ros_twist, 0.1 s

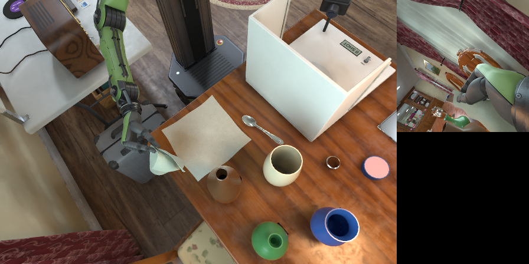R 630 -576 290, 94 33 1, 33 -94 -5, 0, tips 16 37 126, 17 52 126, 6 45 63, -10 43 56. Camera 950 -541 983, -37 12 -92, 61 78 -14

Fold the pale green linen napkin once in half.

twist: {linear: {x: 0.000, y: 0.000, z: 0.000}, angular: {x: 0.00, y: 0.00, z: 0.00}}
gripper: {position: 0.000}
thumb: {thumb_x: 0.000, thumb_y: 0.000, thumb_z: 0.000}
index: {index_x: 0.000, index_y: 0.000, index_z: 0.000}
middle: {middle_x: 0.000, middle_y: 0.000, middle_z: 0.000}
ring: {ring_x: 0.000, ring_y: 0.000, ring_z: 0.000}
